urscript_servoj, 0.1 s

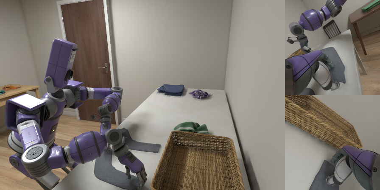R joints 104 44 -68 89 47 -79 58, 647 -238 803, -7 1 -100, 96 -27 -7, 47, tips 15 16 124, 21 78 125, 4 78 125, -13 78 122. L joints 114 42 -93 131 58 -48 29, 400 -26 803, 4 -10 -99, -37 92 -10, 47, tips 15 -16 124, 21 -78 125, 4 -78 125, -12 -78 121. Torso joints 288. Base. Camera 849 -836 1393, -23 93 -30, 97 23 -5
servoj([1.8144, 0.7745, -1.1790, 1.5476, 0.8203, -1.3706, 1.0037]) # right
rq_move(129) # right
set_thumb([0.015, 0.016, 0.124]) # right
set_index([0.021, 0.078, 0.125]) # right
set_middle([0.004, 0.078, 0.125]) # right
set_ring([-0.013, 0.078, 0.122]) # right
servoj([1.9973, 0.7407, -1.6316, 2.2841, 1.0125, -0.8315, 0.4984]) # left
rq_move(130) # left
set_thumb([0.015, -0.016, 0.124]) # left
set_index([0.021, -0.078, 0.125]) # left
set_middle([0.004, -0.078, 0.125]) # left
set_ring([-0.012, -0.078, 0.121]) # left
set_torso([0.288])
set_base([0.000, 0.000, 0.0000])

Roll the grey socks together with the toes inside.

servoj([1.8020, 0.7731, -1.1816, 1.5435, 0.8114, -1.3573, 1.0070]) # right
set_thumb([0.015, 0.015, 0.124]) # right
set_ring([-0.012, 0.078, 0.121]) # right
servoj([1.9911, 0.7390, -1.6458, 2.2763, 0.9937, -0.8200, 0.5022]) # left
set_ring([-0.013, -0.077, 0.122]) # left
